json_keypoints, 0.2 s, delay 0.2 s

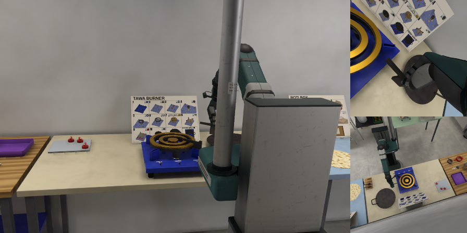R 697 -8 1000, -33 -5 -94, 94 5 -33, 0, tips 16 34 124, 16 54 125, 7 45 63. Base. Camera -855 432 1464, 96 -14 -26, -14 -99 3
{"arm": {"points": [736.0, -1.8, 1113.5, 687.3, -8.6, 1003.6, 706.2, -7.5, 997.0], "thumb": [15.8, 34.1, 123.9], "index": [16.4, 53.6, 125.4], "middle": [6.8, 44.6, 63.1]}, "base": [0.0, 0.0, 0.000]}

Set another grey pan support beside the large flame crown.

{"arm": {"points": [747.6, 58.4, 1115.8, 712.1, 31.7, 1003.9, 730.4, 37.6, 998.4], "thumb": [16.0, 42.1, 121.7], "index": [18.0, 44.1, 122.0], "middle": [6.8, 44.6, 63.0]}, "base": [-0.1, 0.0, 0.000]}
